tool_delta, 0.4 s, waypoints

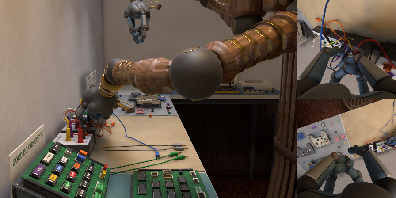R -44 16 1673, 7 99 -13, -87 0 -49, 0, tips 0 20 150, 20 0 179, 0 -24 107, -20 0 179. L -216 299 1233, -42 68 60, 47 73 -49, 0, tips 0 -20 148, 20 -2 177, 0 24 108, -21 -1 178. Base. Camera 383, 0 18 98, 100 0 0

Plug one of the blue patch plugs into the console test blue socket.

R500500500t500506491i500500500m500498506r500501500 L500499499499500500500t500494495i501502501m500502505r502501501 B500500500
